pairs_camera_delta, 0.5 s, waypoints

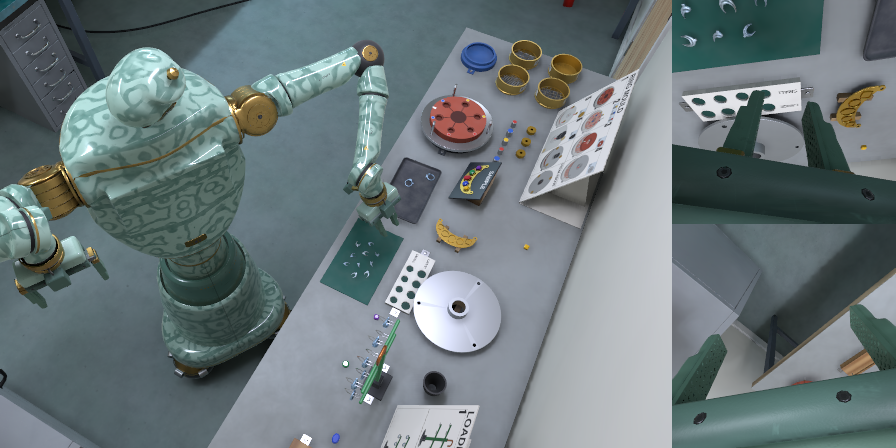R -505 121 1096, -1 52 86, 87 -42 26, 110. L 144 8 1558, 35 62 71, 71 -66 23, 35. Base. Camera 1454, 1 -52 -86

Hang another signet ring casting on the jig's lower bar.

R: position x=+0 y=+0 z=+0 | L: position x=+43 y=-98 z=+62 rotation rx=-3.8 ry=-35.0 rz=-34.1 | base forward=+0 left=+0 turn_left=+0.0
